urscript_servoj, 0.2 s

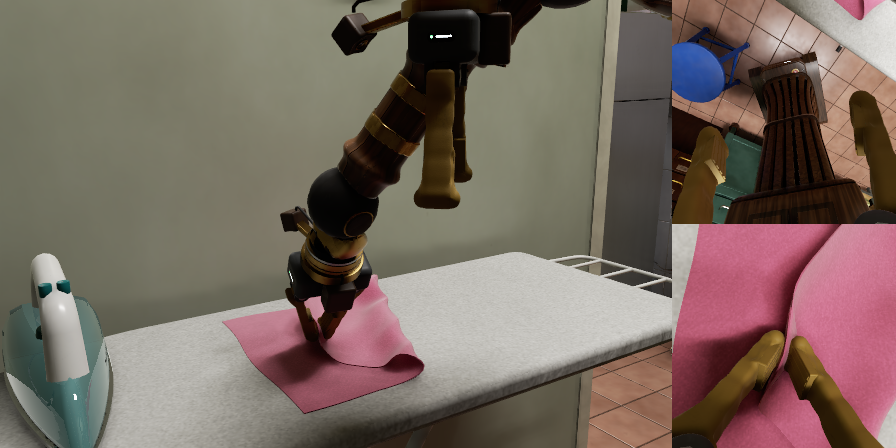R joints 114 -15 -8 78 -38 -28 100, 602 -264 909, 29 -44 -85, -82 -58 2, 2. L joints 119 1 77 83 120 83 -104, 425 -64 1130, 0 0 -100, 0 -100 0, 100. Torso joints 448. Camera 373 422 1209, 28 -93 -23, -96 -28 -2
servoj([1.9815, -0.2650, -0.1365, 1.3567, -0.6675, -0.4812, 1.7460]) # right
rq_move(249) # right
servoj([2.0803, 0.0238, 1.3413, 1.4419, 2.0918, 1.4463, -1.8155]) # left
rq_move(0) # left
set_torso([0.448])

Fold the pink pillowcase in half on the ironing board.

servoj([2.0216, -0.2021, -0.0626, 1.4075, -0.7265, -0.3856, 1.5735]) # right
rq_move(241) # right
